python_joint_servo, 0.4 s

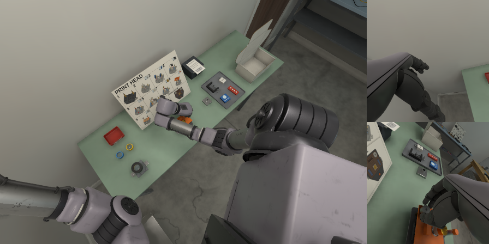R joints 3 7 82 -21 -109 127, 338 -414 935, 0 1 -100, -67 -74 -1, 19, tips 14 30 124, 22 64 126, 5 64 126, -12 43 56, -28 40 51. L joints 49 -22 96 -23 -107 -2, 607 140 1350, 0 0 -100, -100 0 0, 96, tips 15 12 123, 26 -105 124, 5 -106 125, -16 -106 122, -40 -102 103. Torso joints 756. Base. Head -66 68. Camera 183 -52 1764, 15 -34 -93, -92 -40 0
right.servo_j([0.056, 0.118, 1.423, -0.374, -1.899, 2.224])
right.gripper.move(0.019)
right.move_thumb(0.014, 0.030, 0.124)
right.move_index(0.022, 0.064, 0.126)
right.move_middle(0.005, 0.064, 0.126)
right.move_ring(-0.012, 0.043, 0.056)
right.move_little(-0.028, 0.040, 0.051)
left.servo_j([0.853, -0.388, 1.669, -0.396, -1.868, -0.039])
left.gripper.move(0.096)
left.move_thumb(0.015, 0.012, 0.123)
left.move_index(0.026, -0.105, 0.124)
left.move_middle(0.005, -0.106, 0.125)
left.move_ring(-0.016, -0.106, 0.122)
left.move_little(-0.040, -0.102, 0.103)
torso.move(0.756)
base.move(0.000, 0.000, 0.000)
head.move(-1.158, 1.185)

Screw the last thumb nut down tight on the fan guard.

right.servo_j([-0.187, 0.107, 1.667, -0.539, -1.463, 1.585])
right.gripper.move(0.028)
right.move_thumb(0.015, 0.024, 0.125)
right.move_index(0.022, 0.068, 0.126)
right.move_middle(0.005, 0.068, 0.126)
right.move_ring(-0.012, 0.040, 0.065)
right.move_little(-0.027, 0.037, 0.057)
